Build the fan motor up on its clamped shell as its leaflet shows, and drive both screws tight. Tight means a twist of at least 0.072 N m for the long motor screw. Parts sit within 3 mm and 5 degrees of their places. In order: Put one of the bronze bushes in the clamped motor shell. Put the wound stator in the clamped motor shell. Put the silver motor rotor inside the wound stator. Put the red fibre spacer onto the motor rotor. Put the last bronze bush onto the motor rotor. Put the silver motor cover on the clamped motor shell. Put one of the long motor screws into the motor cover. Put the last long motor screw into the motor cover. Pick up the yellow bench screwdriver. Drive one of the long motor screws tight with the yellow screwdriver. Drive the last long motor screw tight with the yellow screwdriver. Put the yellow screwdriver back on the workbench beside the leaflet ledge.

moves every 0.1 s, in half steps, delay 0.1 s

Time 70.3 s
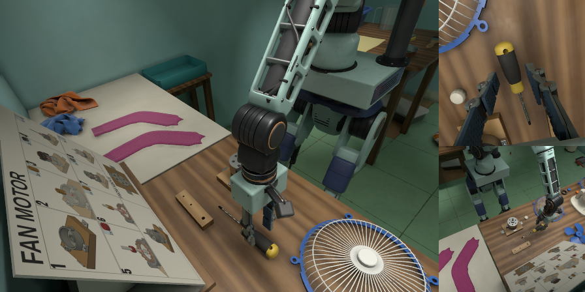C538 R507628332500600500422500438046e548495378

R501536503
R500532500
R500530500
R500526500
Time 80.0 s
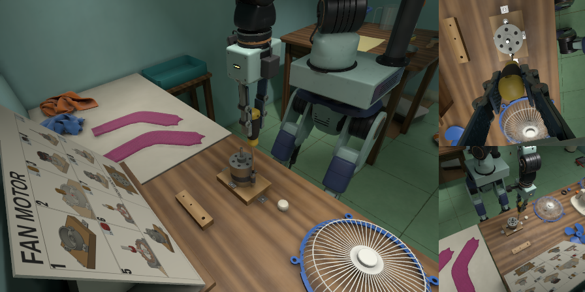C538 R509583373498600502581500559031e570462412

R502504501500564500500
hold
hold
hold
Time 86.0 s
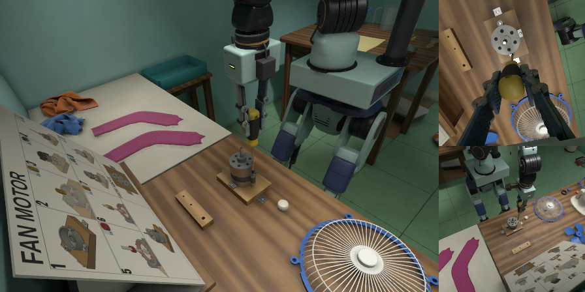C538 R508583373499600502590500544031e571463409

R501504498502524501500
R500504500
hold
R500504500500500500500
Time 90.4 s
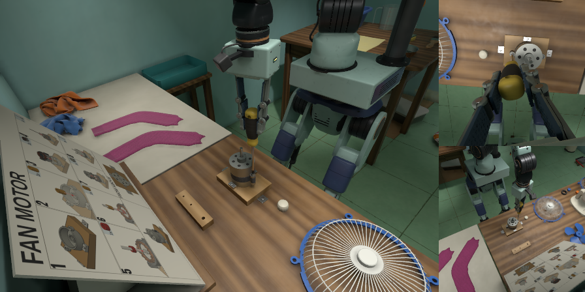C538 R509583374498600497422500563031e565460419

R501504498500620500500
R499504497500618500500
R499504497501618498500e518510469
R499504497500622500500
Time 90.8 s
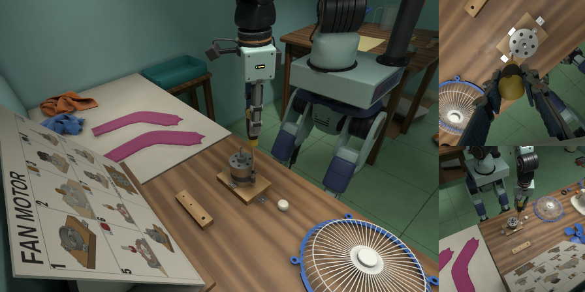C538 R509583374497600500499500600031e568461415

R499504497500620500500
R497504498500618500500
R497504498501618498500
R497504498500612500500e522520457
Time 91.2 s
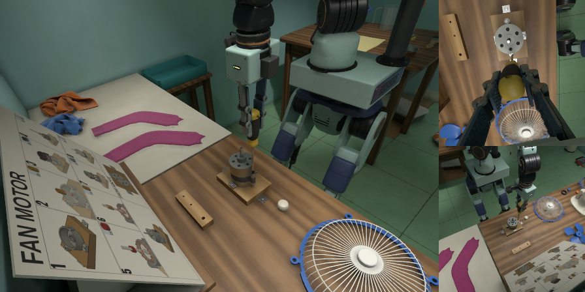C538 R508583373498600502578500562031e572463409

R499504497502570501500
R501504498502524501500
hold
hold
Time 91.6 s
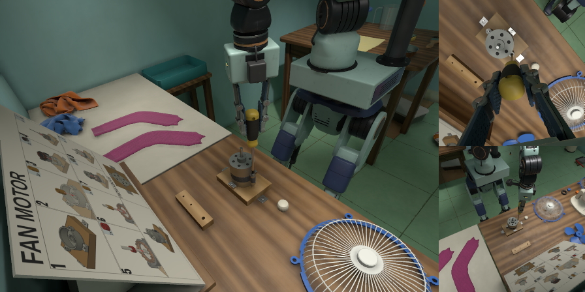C538 R508583373500600503599500515031e575466403

R500496500
R500490500500492500500
R502490501500452500500
R502496501499406502500
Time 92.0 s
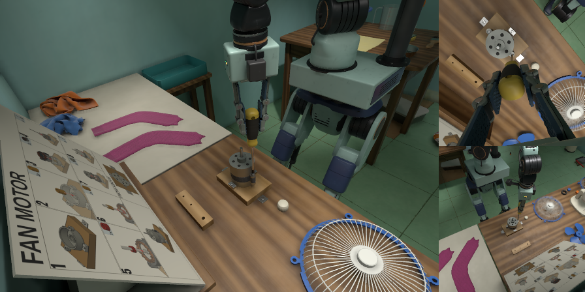C538 R508582373500600503599500516031e575465404

R502500501499386502500
R503498502500384500500
R502498504500382500500
R502498504500382500500
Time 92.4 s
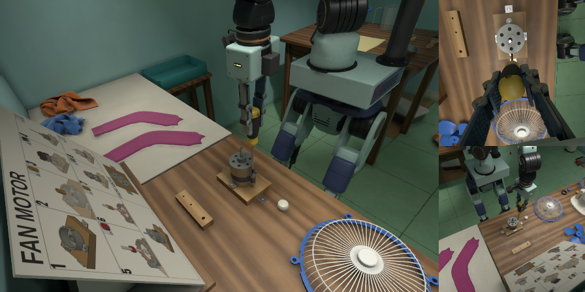C538 R509582373498600502558500582031e571462411

R501500503499382502500
R499500502499384502500
R499498502500384500500
R498498503500382500500
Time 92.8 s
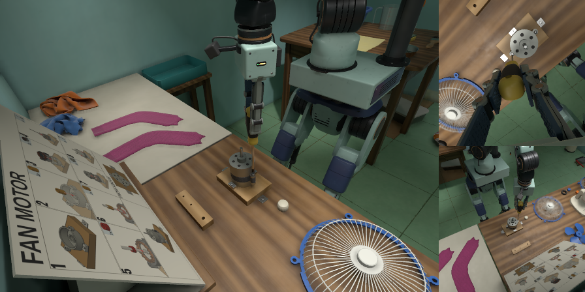C538 R509582374497600499473500596031e568460418

R496500502500382500500
R496500502499382502500
R497500501499382502500
R499500502499384502500
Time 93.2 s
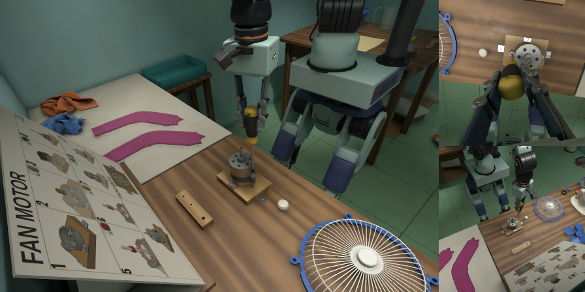C538 R508582374499600497408500539031e564459421

R498500499502382501500e491502500
R497498498502382501500
R498500496500382500500
R498500499499384502500
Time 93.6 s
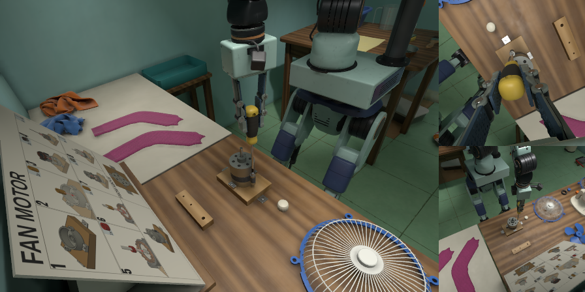C538 R508582374501600498412500452031e562460421

R498500499499382502500
R499498497499380502500
R498500495500382500500
R500500496500390500500
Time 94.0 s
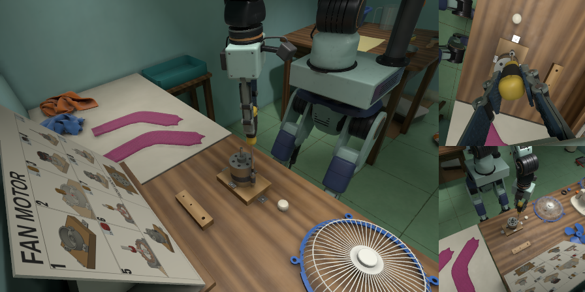C538 R507582374503600499482500402031e559460422

R501508498500434500500
R500512500500486500500
R499510502500546500500
R500506504498594499500e512500491
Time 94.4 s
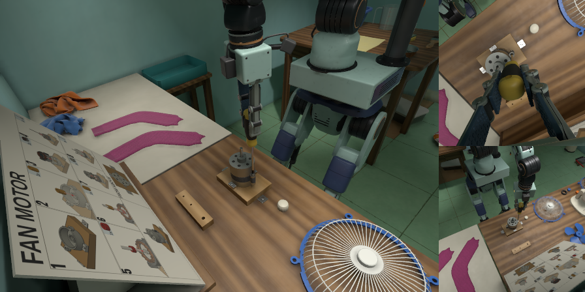C538 R507583373503600501531500405031e556461422

R500504504500614500500
R502504501500618500500
R502504501500620500500
R502504501500622500500
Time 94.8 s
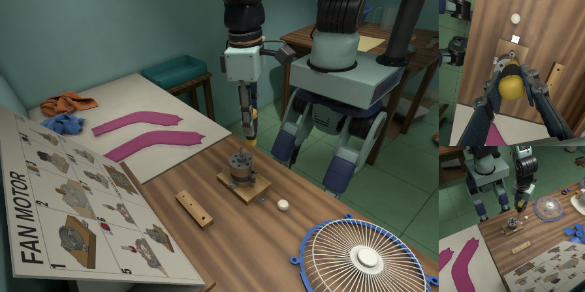C538 R507583374503600498456500410031e559460421

R502504501500620500500
R502504501500618500500
R502504501500620500500
R502504501500620500500e517500487
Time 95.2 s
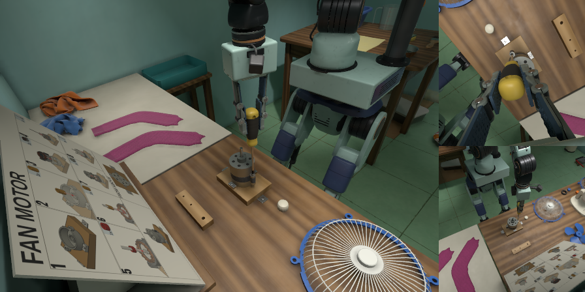C538 R508583374500600497402500478031e562460421

R501504498500620500500
R501504498500620500500
R501504498500620500500
R501504498500622500500
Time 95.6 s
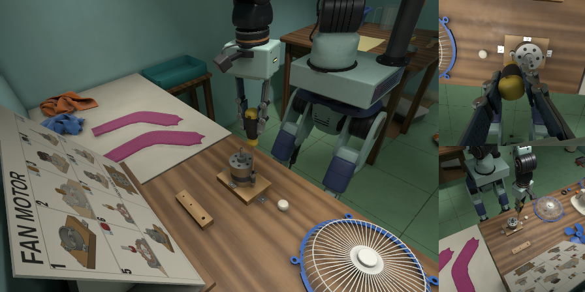C538 R509583374498600498422500562031e566460418

R501504498500620500500e519508474
R499504497500620500500
R499504497501618498500
R499504497501620498500
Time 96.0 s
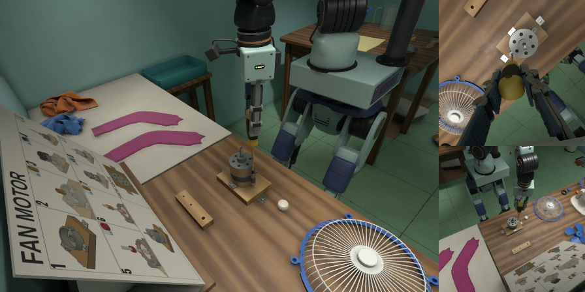C538 R509583374497600500500500600031e570461414

R499504497500620500500
R499506497502620501500e524518458
R497506498501618498500
R497506498501612498500
